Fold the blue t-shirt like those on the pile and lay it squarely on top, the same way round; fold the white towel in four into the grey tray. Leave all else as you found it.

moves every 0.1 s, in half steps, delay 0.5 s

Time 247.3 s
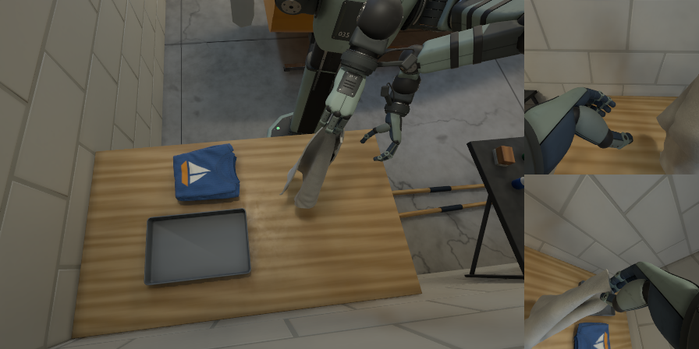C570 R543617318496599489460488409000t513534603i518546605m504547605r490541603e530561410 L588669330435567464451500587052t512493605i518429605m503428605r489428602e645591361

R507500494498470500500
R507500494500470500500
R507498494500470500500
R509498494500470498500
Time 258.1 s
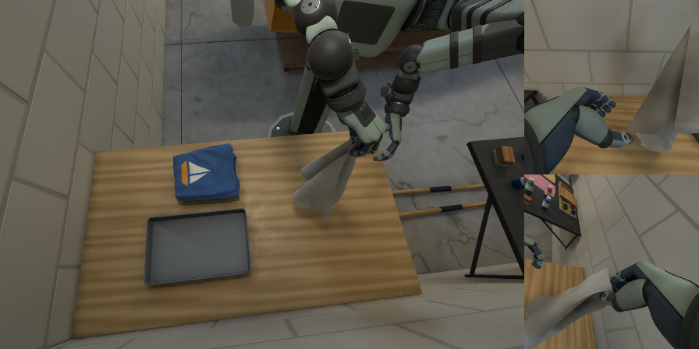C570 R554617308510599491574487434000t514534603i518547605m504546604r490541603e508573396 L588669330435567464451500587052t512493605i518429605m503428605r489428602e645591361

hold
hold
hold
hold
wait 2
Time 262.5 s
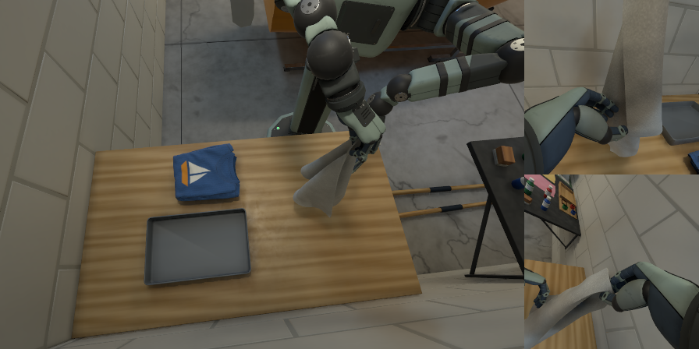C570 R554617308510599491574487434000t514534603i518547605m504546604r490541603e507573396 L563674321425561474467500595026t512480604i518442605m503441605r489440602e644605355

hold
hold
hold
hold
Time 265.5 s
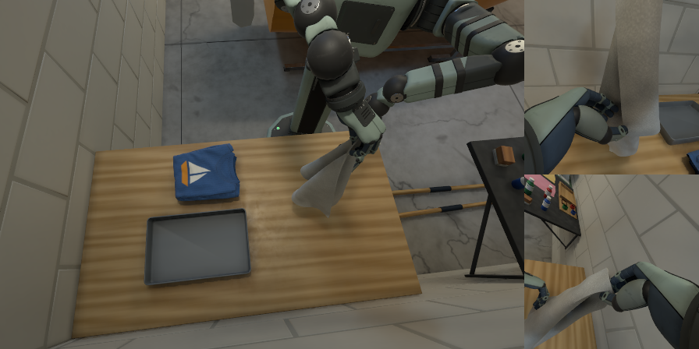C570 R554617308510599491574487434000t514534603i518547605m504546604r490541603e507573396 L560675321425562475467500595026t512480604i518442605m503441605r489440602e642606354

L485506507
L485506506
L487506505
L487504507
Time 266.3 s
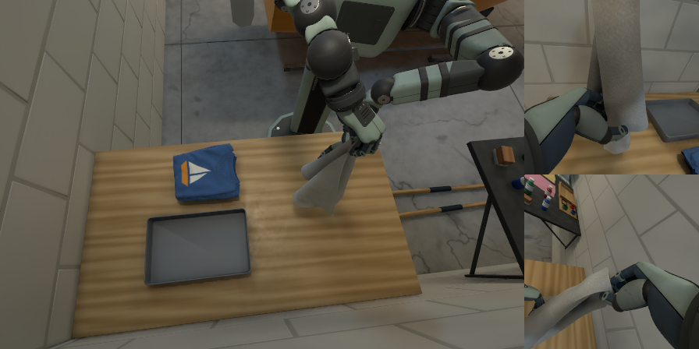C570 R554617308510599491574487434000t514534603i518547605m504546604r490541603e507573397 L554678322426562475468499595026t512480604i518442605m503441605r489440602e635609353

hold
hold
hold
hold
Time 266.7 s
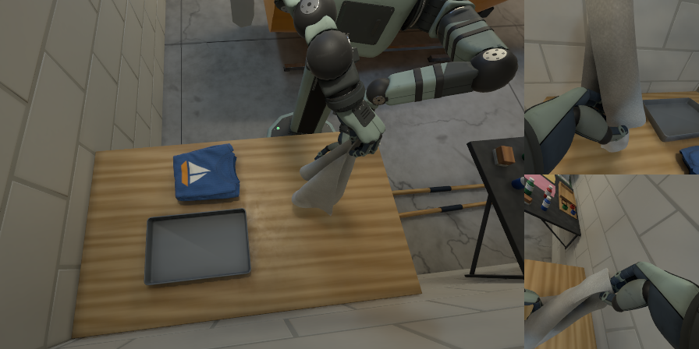C570 R554617308510599491574487434000t514534603i518547605m504546604r490541603e507573397 L552679322426562475467500595026t512480604i518442605m503441605r489440602e633610353

hold
hold
hold
hold
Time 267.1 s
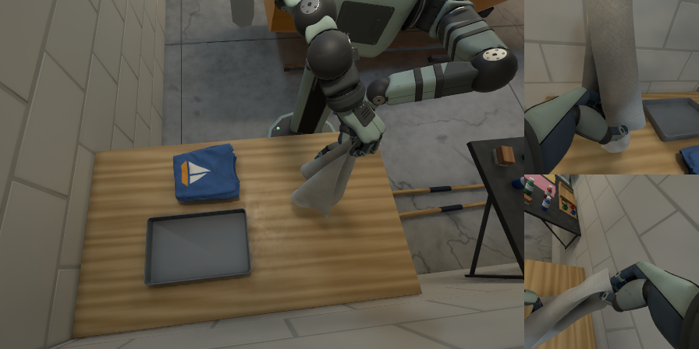C570 R554617308510599491574487434000t514534603i518547605m504546604r490541603e507573397 L552679322426562475468500595026t512480604i518442605m503441605r489440602e633610353

hold
hold
hold
hold
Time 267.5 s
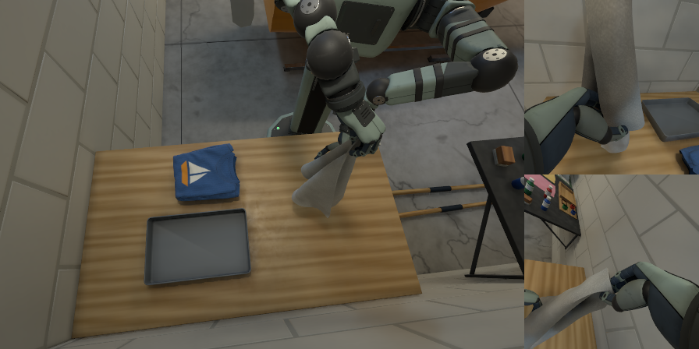C570 R554617308510599491574487434000t514534603i518547605m504546604r490541603e507573397 L552679322426562475468500595026t512480604i518442605m503441605r489440602e633610353

hold
hold
hold
Lt500498500i500502500m500503500r500503500
L501498504t501496500m500501500r500506500
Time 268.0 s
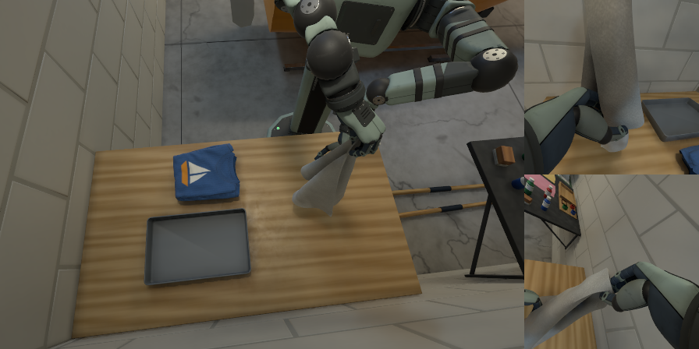C570 R554617308510599491574487434000t514534603i518547605m504546604r490541603e507573397 L552679322426562475468500595026t512480604i518442605m503441605r489440602e633610353

Lt500499500i500501500r500501500
Lt500498500i500501500m500501500r500502500
Lt500494498i500504499m500503499r500504500
Lt500498500i500502500m500502500r500502500
Lt500497500i500504500m500505500r500503500
L503498503t500499500i500501500m500501500r500503500
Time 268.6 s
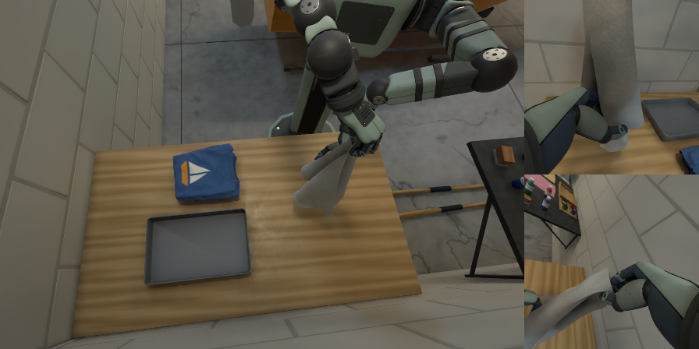C570 R554617308510599491574487434000t514534603i518547605m504546604r490541603e507573397 L552679322426562475468500595023t513478604i518443605m503442605r489444602e633610353

Lt500502500i500500501r500501500
Lt500499500i500501500m500502500
L501498504t500496499i500503499m500502500r500503500
Lt501489497i500507497m500504499
Lt500502501i500501500m500500501r500500499
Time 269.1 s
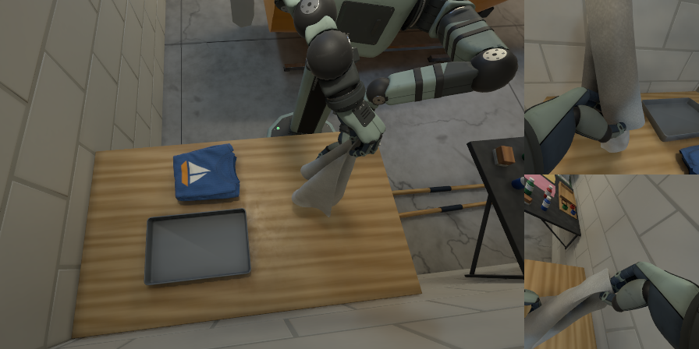C570 R554617308510599491574487434000t514534603i518547605m504546604r490541603e507573397 L552679322426562475468500595017t513475604i518446605m503445605r489446603e633610353

Lt500503501i500498501m500499500
Lt500499500i500500501m500501500r500501500
Lt500501501i500498501m501500500r500498500
Lt500499500i500501500m500502500r500501500
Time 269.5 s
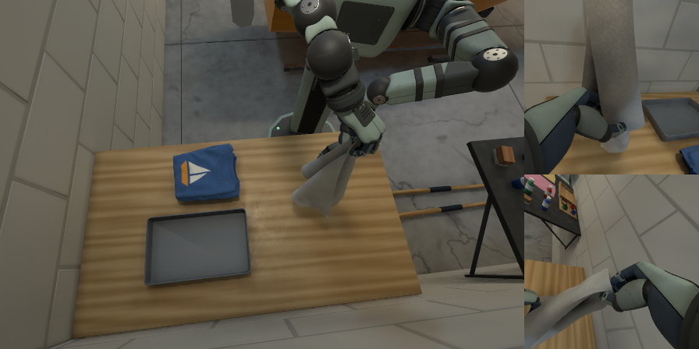C570 R554617308510599491574487434000t514534603i518547605m504546604r490541603e507573397 L553678322426562475468500595016t513475604i518447606m503446605r489448603e633610353

Lt500499500i500502500m500501500r500502500
L501500504t501491497i500506498m500503499r500506500
Lt501486495i499509497m500504498
Lt501486495
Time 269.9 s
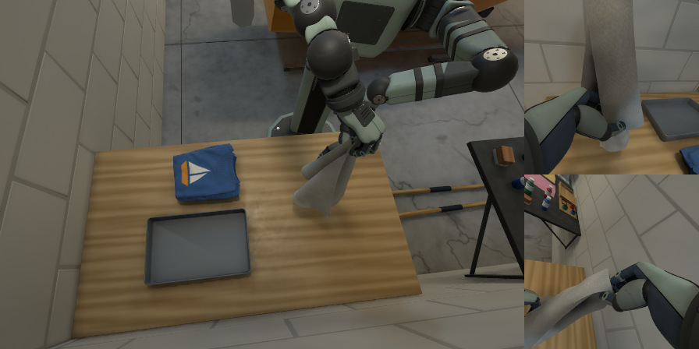C570 R554617308510599491574487434000t514534603i518547605m504546604r490541603e507573397 L553678322426562475468500595012t513473604i518449605m503448605r489449602e633610353

L501498504498500500500t501490496m500503499
Li500506498
Lt501490497i500507498
Lr500501500
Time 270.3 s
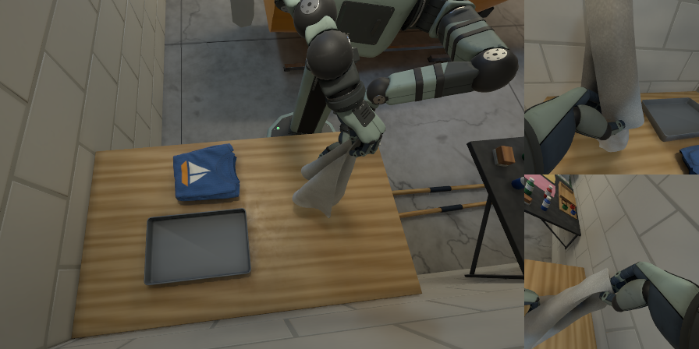C570 R554617308510599491574487434000t514534603i518547605m504546604r490541603e507573397 L553679322426562475468500595007t513470603i518451605m503450605r489451602e633610353

L501498504t501490496i500508497m500502500
Lt501489496i500509497r500502500
Lm500503500
Lm500503499
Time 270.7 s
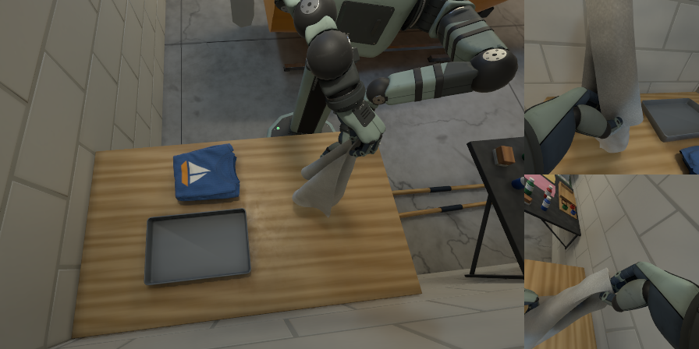C570 R554617308510599491574487434000t514534603i518547605m504546604r490541603e507573397 L553679322425561474468500595000t513465602i517453604m504453603r489455602e633610353

Li499509497r500501500
Lt501488495i499510497m500503499r500501500
hold
Lr500501500
R498500509500502500500 L508494506500502498500t501487495m500503499r500501500
R490500519502504498500 L523482511500504492500i499510496
R480498527503506495500 L538472516501506487500
R476498530505506495500 L541466519501508485500m501503499r500501500
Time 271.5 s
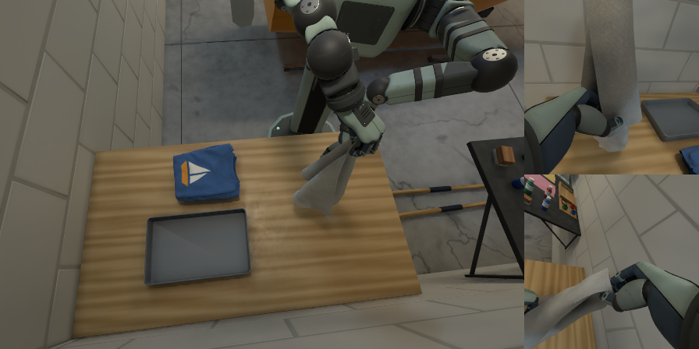C570 R554617308510599491574487434000t514534603i518547605m504546604r490541603e507573396 L553679323425561474468500595000t513465603i518453605m503454604r489457602e633610353

R477500532505506497500 L542466521501508485500
R478502530507506496500 L541468519501508485500
R478500528507506496500 L541470517501508485500
R478502528505506497500 L541470517501508485500
R478500530505506497500 L541468517501508485500
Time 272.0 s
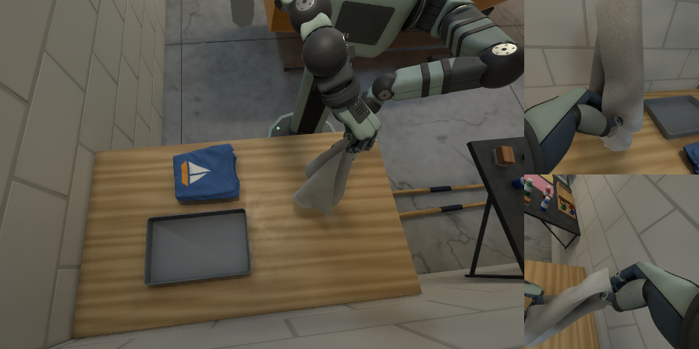C570 R552617310512599492572486432000t514534603i518547605m504546604r490541603e504572399 L557676324428565476470501595000t513465603i517453605m503455604r489458602e637606354

R477500532505506495500e471506517 L541468519501508485500
R477500532505506495500 L543468519501508485500
R476500530505506497500 L541468517501508485500
R476502530507506496500 L535466521501508485500
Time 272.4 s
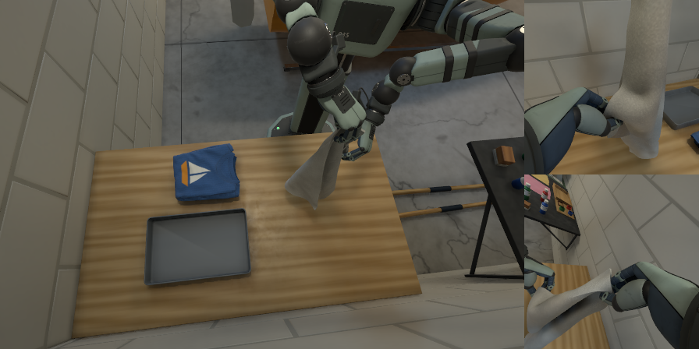C570 R547618317515599497568487428000t514534603i518547605m504546604r490541603e499571404 L566669328434573481476504597000t513465603i517453605m504455605r489459602e645598358

R477504534507508494500 L523458528500510484500
R474506537509510494500 L510452533501512479500e505462530
R470504540507508494500 L502448536501512479500
R470506540507508494500 L500448537501510479500m500503498
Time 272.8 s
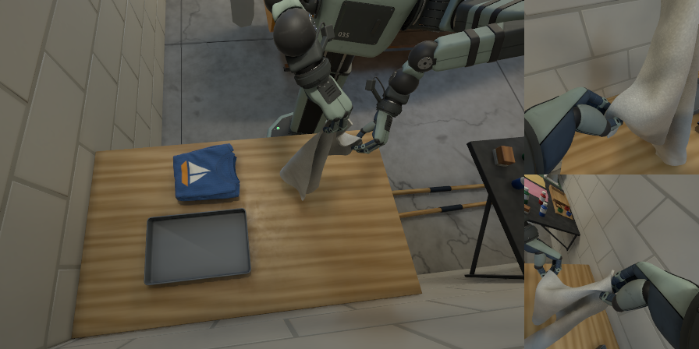C570 R542618323518598499564488425000t514534603i518547605m504546604r490541603e493571410 L575663331441580485482505598000t513465603i517453605m504455605r489459602e654591363

R472508539509508494500 L502448536501510479500
R474506539509508496500 L504450536501512479500
R474506539507508496500 L504450536502512481500
R474506539507510494500 L504450536500510482500
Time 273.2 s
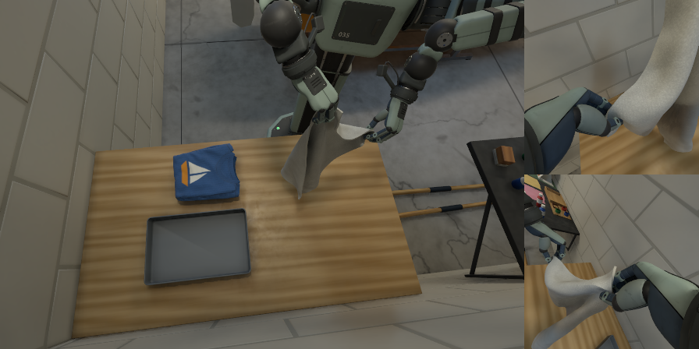C570 R537619329522598504559490420000t514534603i518547605m504546604r490541603e488572416 L581655336451586490490506599000t513465603i517453605m504455605r489459602e659584370

R474506539509510494500 L504448536499510480500
R474506537509508494500e469526526 L500452535501510479500
R475506532507506494500e465532518 L492458535502510483500
R478506530507506496500e469532515 L487464534501510485500
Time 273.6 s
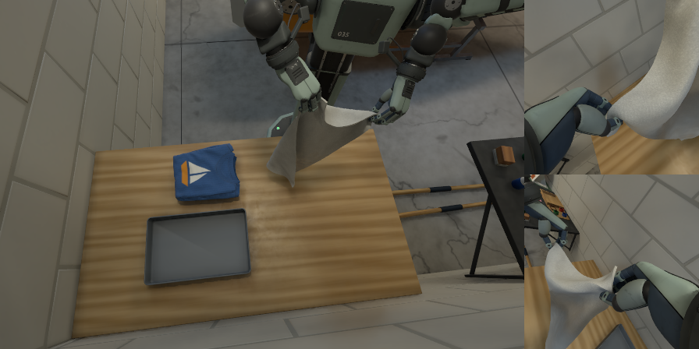C570 R531621336526596507555492417000t514534603i518547605m504546604r490541603e482574423 L581645343462592494498506600000t513465603i517453605m504455604r489459602e658575379

R480506527505506497500e473528516 L485466532501510485500
R482506529505506497500e473530516 L485464534500508484500
R482504529505508497500e474532514 L483464535500508484500
R480504529507508496500e476534514 L483466535501508485500
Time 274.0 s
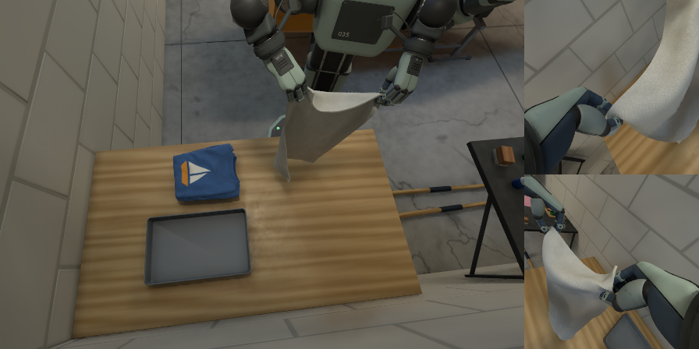C570 R525623345531594511548495412000t514534603i518547605m504546604r490541603e476577430 L582634352477597497507505600000t513465603i517453605m504455604r489459602e657568387

R480506529507506496500e478532513 L483466535503508485500
R485504524505504497500e482528510 L488470529501508487500
R493500514 L495484515
R501500504 L503496505500502498500
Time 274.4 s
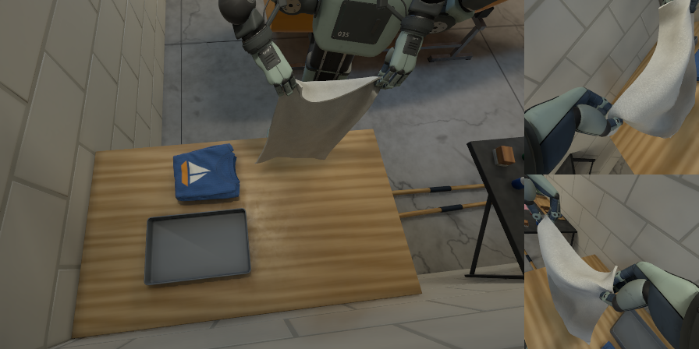C570 R520624351535593514544497410000t514534603i518547605m504546604r490541603e470584434 L579626358488599499515503599000t513465603i517453605m504455604r489459602e652563393

hold
hold
L502498502
hold
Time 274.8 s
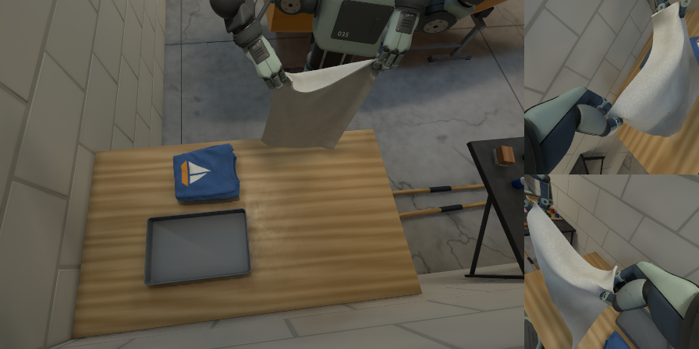C570 R515626357539591516539500408000t514534603i518547605m504546604r490541603e465591437 L575619365499600500520500598000t513465603i517453605m504455604r489459602e646559400

hold
hold
hold
hold
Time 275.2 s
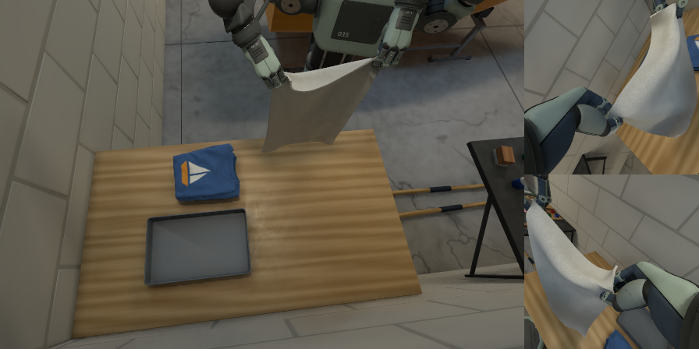C570 R515626357539591517539500408000t514534603i518547605m504546604r490541603e465592437 L576619365500600500521500598000t513465603i517453605m504455604r489459602e645559400

hold
hold
hold
hold
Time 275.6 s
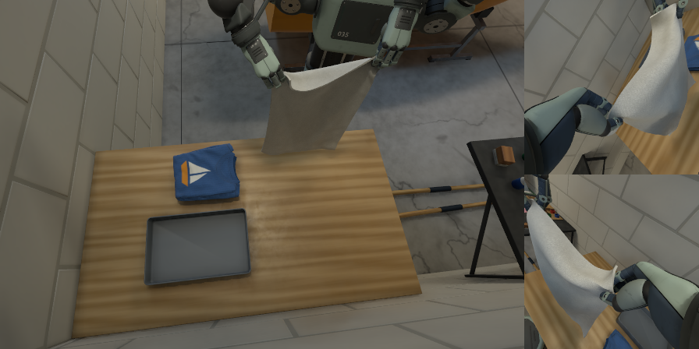C570 R515626357539591516539500408000t514534603i518547605m504546604r490541603e465592437 L575619366500600500521500598000t513465603i517453605m504455604r489459602e645559400

hold
hold
hold
hold
